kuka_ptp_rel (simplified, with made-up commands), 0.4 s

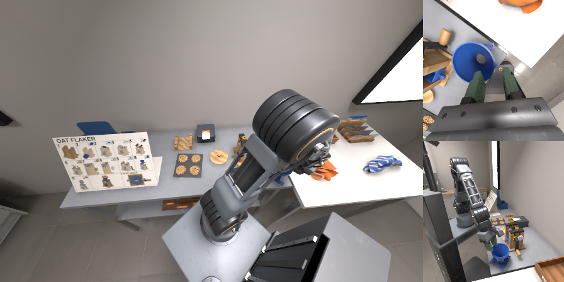R joints 107 14 125 16 25 144, -40 -401 167, 3 -30 -95, -99 -10 0, 36. Torso joints 577. Base. Head -44 49. Camera -4 112 742, 47 -46 -76, -70 -72 0

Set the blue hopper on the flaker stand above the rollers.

PTP_REL {A1 -0.26, A2 1.21, A3 -0.09, A4 0.67, A5 -1.23, A6 -0.34}
